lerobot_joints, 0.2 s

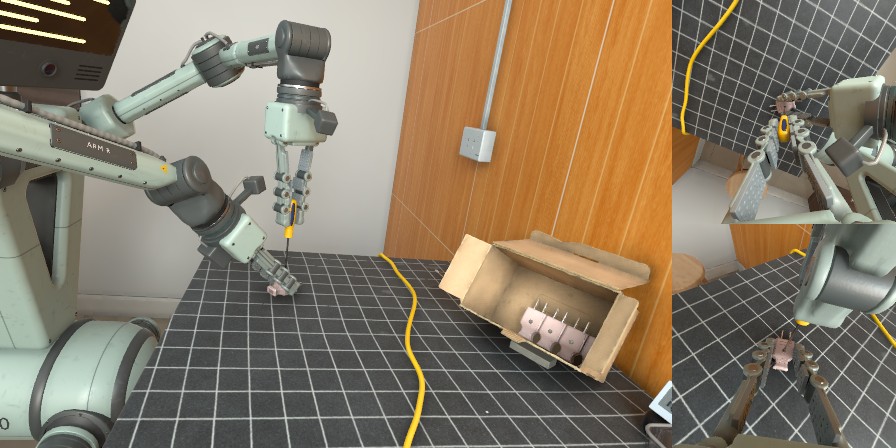R joints -41 120 38 131 77 -29 36, 527 -135 25, 54 46 -71, 65 -76 0, 28. L joints 122 -4 -103 63 -54 92 14, 535 -132 137, 0 0 -100, -77 -64 0, 14. Torso joints 158. Camera 524 -764 314, 13 95 -29, 99 -10 10
{"right_j1.pos": -40.5, "right_j2.pos": 120.1, "right_j3.pos": 37.7, "right_j4.pos": 131.4, "right_j5.pos": 76.9, "right_j6.pos": -29.3, "right_j7.pos": 35.8, "right_grip.pos": 24, "left_j1.pos": 122.3, "left_j2.pos": -4.5, "left_j3.pos": -103.0, "left_j4.pos": 63.1, "left_j5.pos": -54.5, "left_j6.pos": 91.8, "left_j7.pos": 14.2, "left_grip.pos": 12, "t1.pos": 158.0}

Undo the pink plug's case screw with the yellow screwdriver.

{"right_j1.pos": -40.6, "right_j2.pos": 120.2, "right_j3.pos": 37.7, "right_j4.pos": 131.4, "right_j5.pos": 76.9, "right_j6.pos": -29.3, "right_j7.pos": 35.8, "right_grip.pos": 0, "left_j1.pos": 119.6, "left_j2.pos": -4.1, "left_j3.pos": -98.6, "left_j4.pos": 63.1, "left_j5.pos": -58.9, "left_j6.pos": 94.1, "left_j7.pos": -13.6, "left_grip.pos": 0, "t1.pos": 157.8}
